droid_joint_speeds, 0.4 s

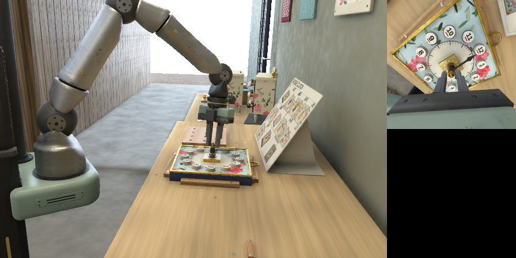R joints 13 26 -3 103 -5 57 -40, 496 -150 90, -13 -7 -99, 46 -89 0, 22. Torso joints 475. Base. Camera -126 -1064 453, 49 83 -28, 86 -51 3

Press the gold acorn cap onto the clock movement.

[0.06, -0.07, 0.03, 0.07, 0.08, -0.10, -0.08, 0.80, 0.000, 0.000, 0.000, 0.000]
